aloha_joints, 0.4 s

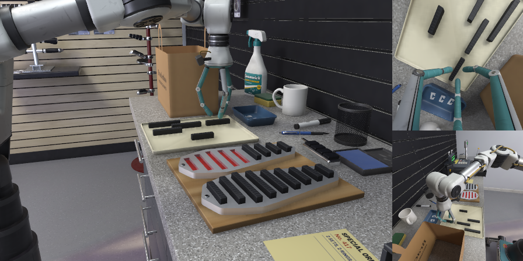R joints 111 1 -102 74 109 -83 -28, 635 122 40, 0 0 -100, -14 99 0, 30, tips 0 -22 200, 19 11 199, -18 11 200. Torso joints 290. Base. Camera 432 -833 323, 13 94 -33, 99 -14 -1
[1.930, 0.018, -1.786, 1.286, 1.895, -1.452, -0.496, 0.17, 0.000, -0.022, 0.200, 0.019, 0.011, 0.199, -0.018, 0.011, 0.200, 0.290, 0.000, 0.000, 0.000]

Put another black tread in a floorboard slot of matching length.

[1.915, 0.018, -1.794, 1.291, 1.882, -1.437, -0.491, 0.17, 0.000, -0.022, 0.199, 0.019, 0.011, 0.199, -0.018, 0.012, 0.200, 0.290, 0.000, 0.000, 0.000]
